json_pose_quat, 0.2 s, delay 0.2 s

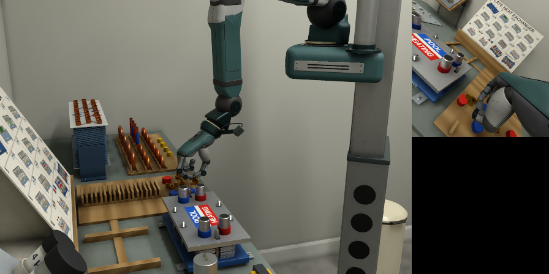R 351 368 63, -2 11 -99, 74 68 6, 0, tips 18 38 106, 19 53 108, 7 43 68. Base. Camera -93 1444 526, 34 -90 -28, -94 -35 0
{"arm": {"position": [0.351, 0.368, 0.063], "rotation": [0.032, -0.400, -0.915, -0.045], "gripper": 0.000, "thumb": [0.018, 0.038, 0.106], "index": [0.019, 0.053, 0.108], "middle": [0.007, 0.043, 0.068]}, "base": [0.000, 0.000, 0.000]}

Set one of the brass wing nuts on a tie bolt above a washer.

{"arm": {"position": [0.292, 0.433, 0.122], "rotation": [0.037, -0.317, -0.947, -0.042], "thumb": [0.018, 0.042, 0.104], "index": [0.020, 0.048, 0.105], "middle": [0.007, 0.043, 0.064]}}
